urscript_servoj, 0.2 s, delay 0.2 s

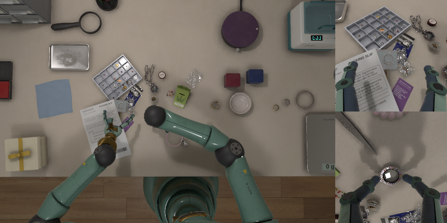R joints 75 -9 -76 64 -118 95 117, 413 129 18, 0 0 -100, -68 74 0, 30, tips 0 -21 96, 0 20 96. L joints 35 82 -47 128 33 -44 145, 422 262 65, 74 -11 -67, -15 -99 0, 83, tips 0 50 96, 0 -49 97. Torso joints 264. Camera 399 98 924, 4 -1 -100, 0 -100 1
servoj([1.3128, -0.1640, -1.3217, 1.1182, -2.0626, 1.6604, 2.0369]) # right
rq_move(164) # right
set_thumb([0.000, -0.021, 0.096]) # right
set_index([0.000, 0.020, 0.096]) # right
servoj([0.6179, 1.4237, -0.8143, 2.2291, 0.5831, -0.7766, 2.5387]) # left
rq_move(0) # left
set_thumb([0.000, 0.050, 0.096]) # left
set_index([0.000, -0.049, 0.097]) # left
set_torso([0.264])

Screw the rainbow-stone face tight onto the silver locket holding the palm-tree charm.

servoj([1.3080, -0.1698, -1.3280, 1.1003, -2.0670, 1.6512, 2.0288]) # right
rq_move(191) # right
set_thumb([0.000, -0.017, 0.096]) # right
set_index([0.000, 0.015, 0.097]) # right
